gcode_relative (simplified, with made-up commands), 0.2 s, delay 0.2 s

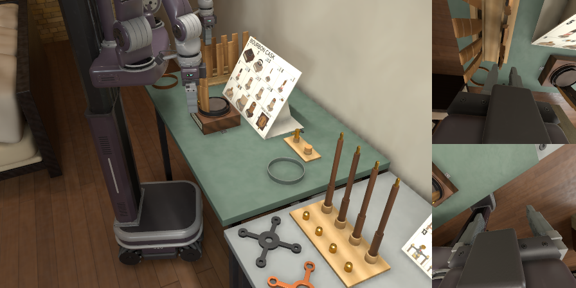R 249 -401 1109, 0 0 -100, 0 -100 0, 94. L 305 319 1012, -1 -2 -100, 29 -96 2, 27. Base. Camera 299 -1392 1684, 1 80 -60, 100 -4 -4

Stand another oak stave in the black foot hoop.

T1 G91 G1 X0.0 Y-0.5 Z-0.2
T2 G91 G1 X-0.2 Y-0.6 Z0.3
